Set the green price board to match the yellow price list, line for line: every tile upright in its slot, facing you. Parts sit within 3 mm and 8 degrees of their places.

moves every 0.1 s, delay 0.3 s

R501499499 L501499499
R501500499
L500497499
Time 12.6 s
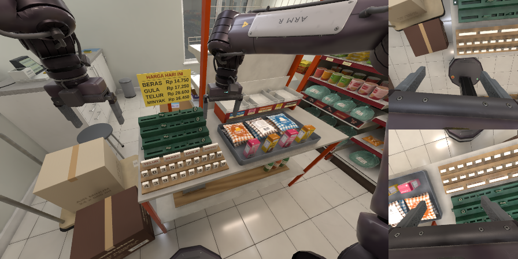C542 R524580356500600500401500487110e567504293 L428565325500600500599500514110e406496252 E492542

R500500498e499499503 L500495498e501496503
Re500496504 L501493498e500493503
Re501496505 L501491498e501491503
Re501496506 L500490499e502490503
Re501494506 L500487499e502488504
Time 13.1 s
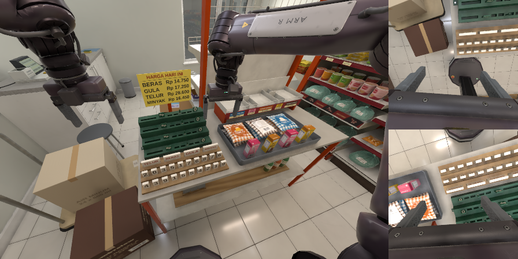C542 R524582356500600500401500487110e568505293 L428565325500600500599500513110e406496252 E492542

Re501493506 L501485499e501487504
R501501499e501492507 L501484499e501485503
Re501491507 L500483498e502483503
Re501491507 L500482498e502482503
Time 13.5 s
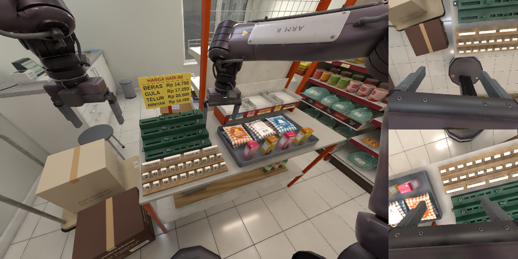C542 R524587356500600500401500487110e569506295 L428565325500600500599500513110e406495252 E492542

Re501491508 L501480499e502482504
Re501490508 L501479499e502481504
Re500490508 L501478499e502480503
Re500490508 L500478498e503480503
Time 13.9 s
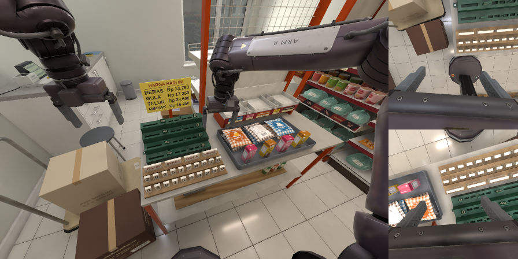C542 R524595356500600500401500487110e571509297 L428565325500600500599500513110e406495252 E492542

Re499490508 L500478498e503480503
R500499498e499490507 L500478498e503480503
Re499491507 L501477499e504480504
Re498491507 L501478499e503480504
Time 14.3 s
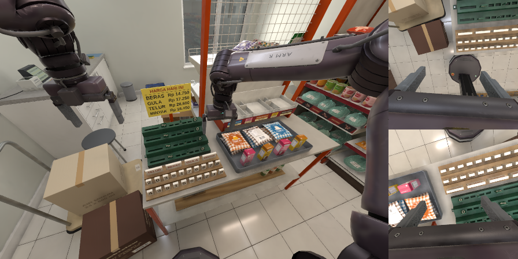C542 R524604356500600500401500487110e572513300 L428564325500600500599500513110e406494252 E492542

Re498491507 L501479499e502480504
Re498490507 L500479498e502480503
Re497491507 L500480498e502480503
Re497491507 L500481498e501481504
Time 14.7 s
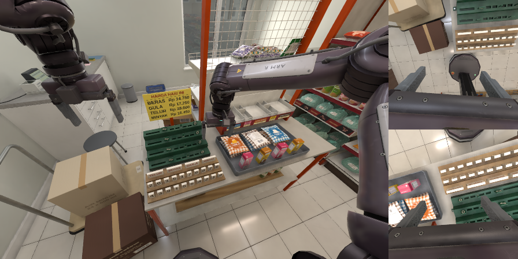C542 R524612356500600500401500487110e572517302 L428563325500600500599500513110e407494252 E492542

Re497491507 L500482499e500481505
Re496490507 L501483499e500481505
R501499499e496492506 L501485498e500483504
Re497494505 L501487498e501487504
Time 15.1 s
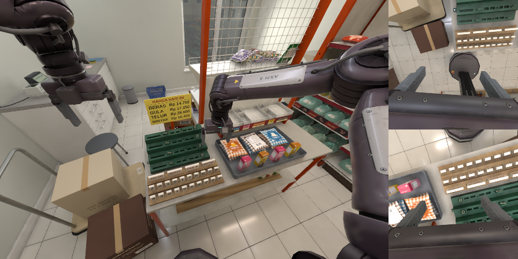C542 R524623356500600500401500487110e572522305 L428564325500600500599500513110e407495252 E492542

Re497496504 L500488499e502489504
Re497497504 L500490499e502491504
R500498499 L500492498e502493504
L501494498e502496504
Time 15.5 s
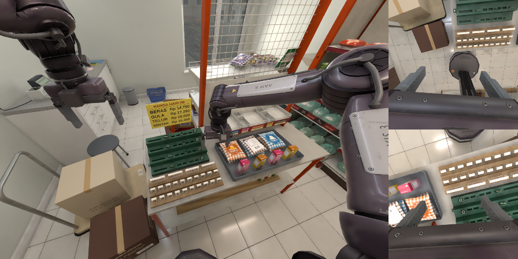C542 R524629356500600500401500487110e572526306 L428565325500600500599500513110e406496252 E492542

Le503498504
hold
hold
hold
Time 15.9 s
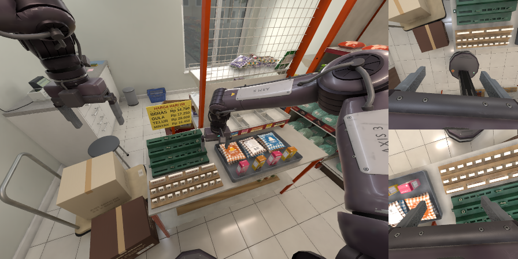C542 R524632356500600500401500487110e571527307 L428565325500600500599500513110e406496252 E492542

B501500504
B502500513
B504500523
B506500534
B508500543
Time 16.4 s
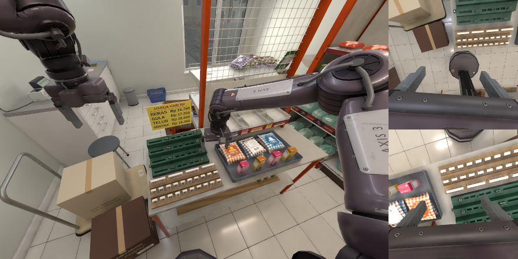C542 R524631356500600500401500487110e570527308 L428565325500600500599500513110e405496251 E492542

B509500552
B510500559
B511500566
B512501571
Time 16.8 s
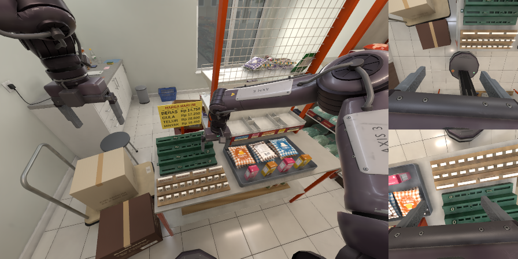C542 R524631356500600500401500487110e569527309 L428565325500600500599500513110e405496250 E492542

B513501575
B514500577
B514500578
L500499499 B513501577
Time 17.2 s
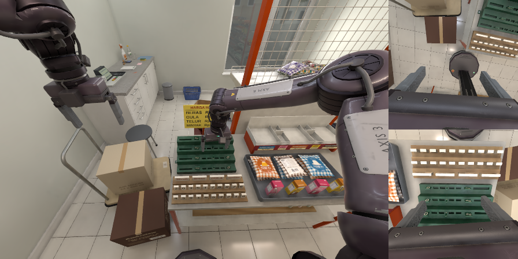C542 R524631356500600500401500487110e568527310 L428565325500600500599500513110e404496249 E492542

B513501576
B512500573
B512500568
B511500561
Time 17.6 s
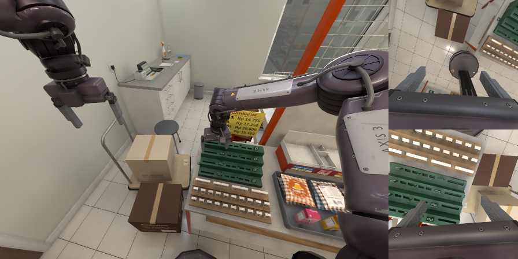C542 R524632355500600500401500487110e571527306 L428565325500600500599500513110e406496251 E492542

B510500554
B508500546
B506500537
B504500527
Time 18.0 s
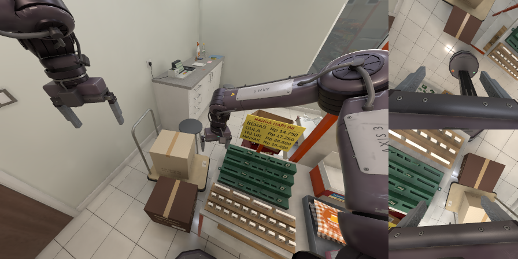C542 R524631356500600500401500487110e570527309 L428565325501600500599499513110e406496250 E492542

B503500517
hold
hold
hold
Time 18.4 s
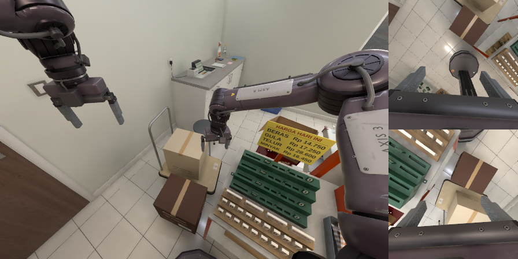C542 R524631355500600500401500487110e571527307 L428565325501600500599499513110e406496251 E492542

B500500501 E495505
E483517
E474526
E476523
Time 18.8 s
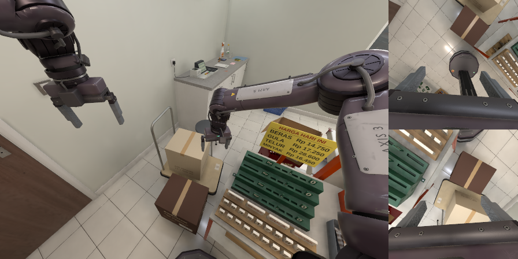C542 R523631356500600500401500486110e571527307 L427565325500600500599500514110e406496251 E492542

hold
hold
hold
hold
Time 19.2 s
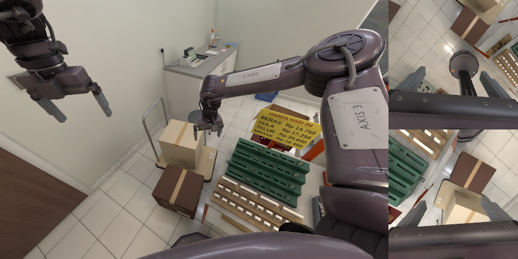C547 R512630359500600500403500477110e564525314 L419563319500600500597500523110e405494244 E487547

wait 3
R501501498
R501505495499498501500
R501511490498495502500e506513504
R502518485497493504500e513522506
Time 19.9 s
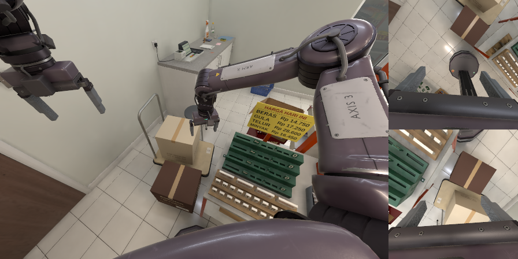C548 R510629359500600500403500476110e563525315 L418563318500600500597500524110e404494243 E486548

R504524481496490505500e518526505
R506528478496488506500e521530504
R508530475496487508500e526534501
R510531473497487509500e531537497
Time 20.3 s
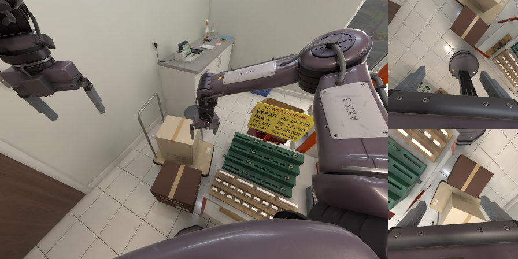C548 R511636354496600496405495468110e569533317 L418563318500600500597500524110e404494243 E486548

R514531472499487508500e535541492
R520529473500486507500e536540487 Le504501504
R526528474501486507500e536537482
R532526475503487505500e537533475
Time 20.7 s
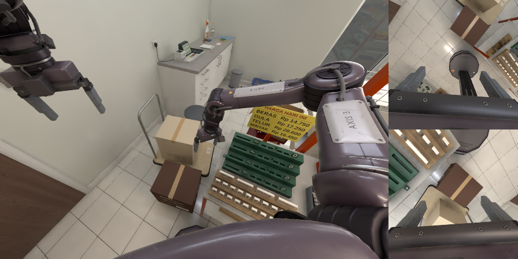C548 R515651342485598489416481448110e583548315 L418563318500600500597500524110e404494242 E486548

R538524476505488503500e537529470
R543520479506488500500e534522468
R546516480506488498500e531514467
R549513481506488496500e528506467
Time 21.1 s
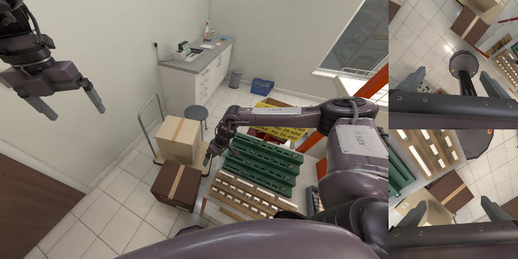C548 R526662333480597489429478434110e600564304 L418564318500600500597500524110e404494243 E486548

R549510483506489494500e524504468
R547506485505490493500e520500471
R543502486504491492500e515497476
R537500488503492493500e511495481
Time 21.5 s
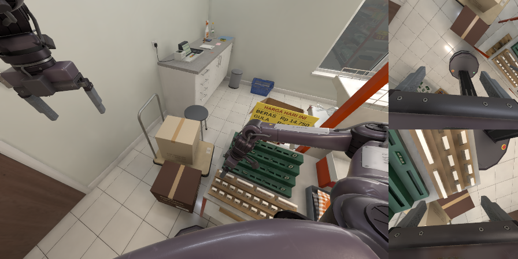C548 R550669324487599495443489419110e613567289 L418563318500600500597500524110e404494243 E486548

R528499490502493494500e508495486
R520498493502495495500
R511499495
R503499497500499499500
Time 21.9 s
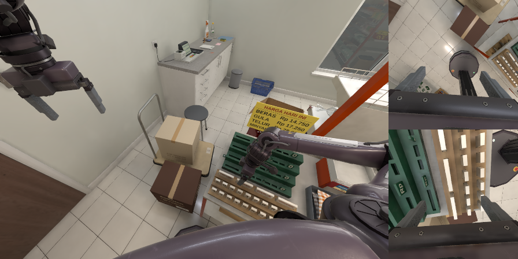C548 R565670320496600499452497413110e619564279 L418563319500600500597500524110e404494243 E486548

hold
hold
hold
hold
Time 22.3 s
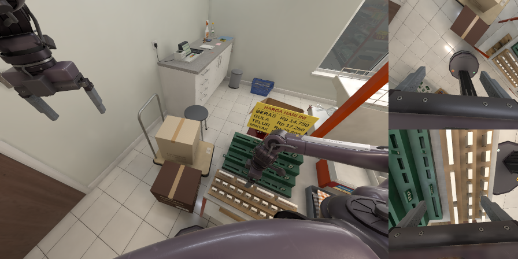C548 R570670318500600500455500411110e620563278 L418563319500600500597500524110e404494243 E486548

hold
R499499498
hold
R499499498
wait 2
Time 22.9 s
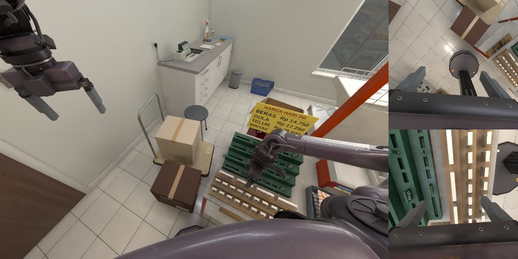C548 R569670318500600500455500411110e620563278 L418563319500600500597500524110e404494243 E486548

R500501498500500500460
R501511498500500500460
R501522498500500500460
R501527498
R502526498501501500460
R501523498501501500460
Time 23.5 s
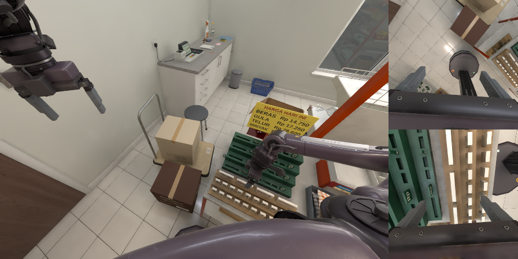C548 R570673318500600500455500411109e619565279 L418563319500600500597500524110e404494243 E486548

R500521498500500500460
R499519499500500500460
R499517499500500500460
R499515499
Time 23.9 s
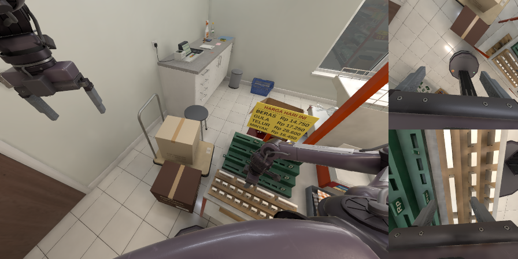C548 R571685317500600500454500411070e617570281 L418563319500600500597500524110e404494243 E486548

R500512498
R500509499
R499506499501500500500
hold
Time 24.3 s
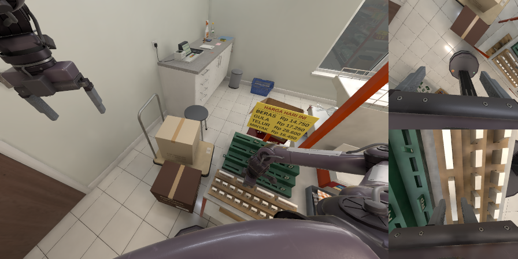C548 R571693317500600499454499411026e615573283 L418563318500600500597500524110e404494243 E486548

R499500499
hold
hold
R500499499500500500474
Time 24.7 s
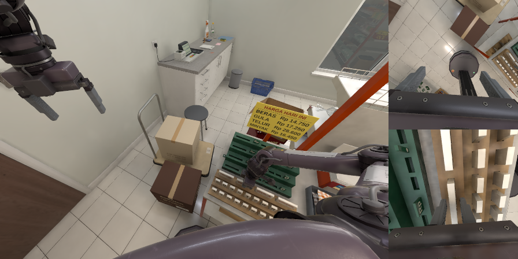C548 R571695317500600500454500411026e614574283 L418563318500600500597500524110e404494243 E486548

hold
hold
hold
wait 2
R499498499
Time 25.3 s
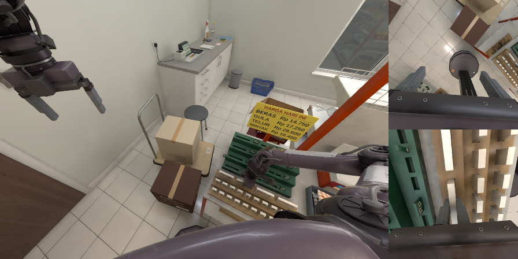C548 R571695317500600500454500411011e614574283 L418563319500600500597500524110e404494243 E486548

R499490499
R499478499
R500463502
R501453507
R503456522500500500500
